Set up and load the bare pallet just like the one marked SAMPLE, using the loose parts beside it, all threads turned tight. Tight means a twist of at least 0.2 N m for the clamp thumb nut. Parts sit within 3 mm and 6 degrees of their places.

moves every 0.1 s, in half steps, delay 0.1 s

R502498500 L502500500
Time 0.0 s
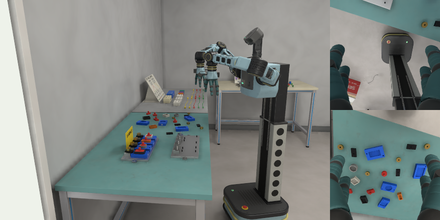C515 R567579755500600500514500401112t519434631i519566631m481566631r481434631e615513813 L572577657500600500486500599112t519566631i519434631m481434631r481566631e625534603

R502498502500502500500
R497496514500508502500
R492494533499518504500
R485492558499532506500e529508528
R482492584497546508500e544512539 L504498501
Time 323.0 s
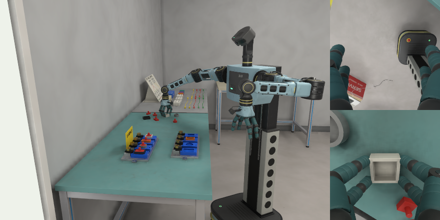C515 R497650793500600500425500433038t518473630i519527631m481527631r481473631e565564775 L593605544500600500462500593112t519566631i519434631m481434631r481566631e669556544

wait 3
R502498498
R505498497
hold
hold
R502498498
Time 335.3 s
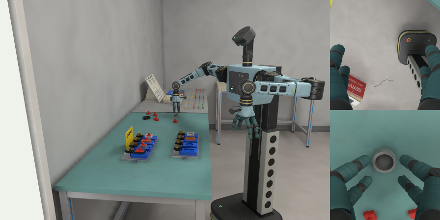C515 R520644793500600500503500400041t518472631i519529631m481529631r481471631e586553785 L593605543500600500462500593112t519566631i519434631m481434631r481566631e669556544

R504532501
hold
hold
hold
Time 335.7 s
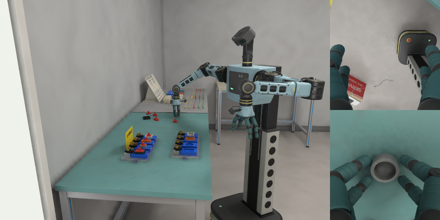C515 R520649793500600500503500400041t518472631i519529631m481529631r481471631e585554785 L593605544500600500462500593112t519566631i519434631m481434631r481566631e669556544

Rt500507500i500494500m500494500r500506500
Rt500513500i500488500m500488500r500512500
Ri500488500m500488500r500512500
Rt500505498i500492498m500492498r500508498
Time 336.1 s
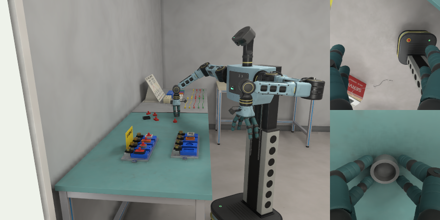C515 R520650793500600500503500400030t518478632i519524631m481524631r481476631e585554785 L593605543500600500462500593112t519566631i519434631m481434631r481566631e669556544

Rt500510495i500484494m500482493r500516494
Rt500517492i500475488m500472487r500525488
Rt500517493i500474488m500472487r500526488
Rr500526487
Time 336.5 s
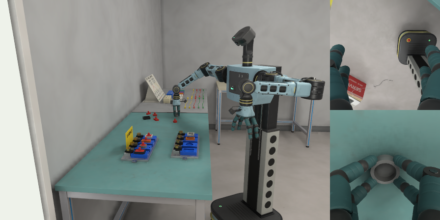C515 R520650793500600500503500400019t519483630i519518630m481519630r481481631e585554785 L593605544500600500462500593112t519566631i519434631m481434631r481566631e669556544

Rm500475488
Rt499514494
Rr500525488
hold
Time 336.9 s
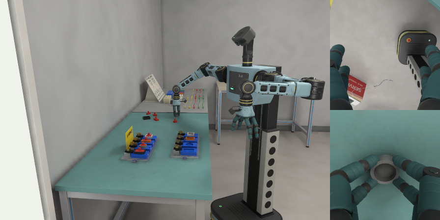C515 R520650793500600500503500400018t520484629i519518630m481519630r481481630e585554785 L593605543500600500462500593112t519566631i519434631m481434631r481566631e669556544

hold
R502486498
R503470492500496500500
R506440477500490500500e531490508
R513414454500480500500
R520404422500464500500
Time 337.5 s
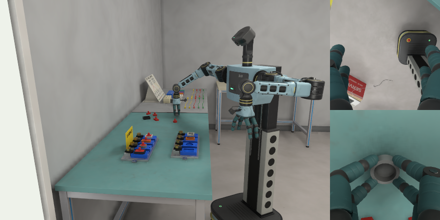C515 R520646792500600500505500400018t520484629i519518630m481519630r481481630e587553786 L593605544500600500462500593112t519566631i519434631m481434631r481566631e669556544

R528412393500452500500
R533436368500440500500
R535462354500434498500
R537482346498430498500
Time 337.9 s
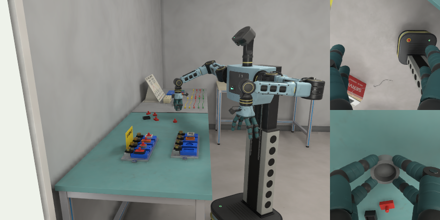C515 R524632777499600501528501404018t520484629i519518630m481519630r481481630e595549787 L593605543500600500462500593112t519566631i519434631m481434631r481566631e669556544

R539492343498430498500
R539496343498430498500e470516498
R540498341498428500500t498513495i501476488m501474488r501525488
R539498343498428500500i501476488m501474488r501525488
